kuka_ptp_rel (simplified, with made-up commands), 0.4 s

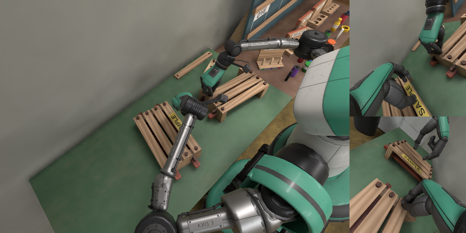R joints 88 48 -77 106 101 -63 -30, 473 -57 112, 1 0 -100, 12 99 0, 0, tips 15 41 124, 24 47 125, 6 48 123, -10 41 62, -22 40 56. L joints 96 66 -75 132 71 -69 44, 450 123 182, 3 -3 -100, -89 44 -4, 42, tips 15 -18 125, 24 -75 125, 6 -75 126, -10 -40 66, -21 -39 60. Torso joints 203. Base. Camera 157 421 828, 41 -32 -85, -69 -72 -6

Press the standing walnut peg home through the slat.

R: PTP_REL {A1 0.68, A2 0.15, A3 0.28, A4 0.31, A5 0.42, A6 -0.54, A7 0.40}
R: SET_thumb({thumb_x 1.1, thumb_y 4.8, thumb_z -2.0})
R: SET_index({index_x -1.4, index_y -2.4, index_z -0.7})
R: SET_middle({middle_x 0.4, middle_y -2.8, middle_z -1.2})
L: PTP_REL {A1 0.13, A2 0.02, A3 0.09, A4 0.11, A5 0.09, A6 -0.12, A7 0.07}
L: GRIP(42.3)
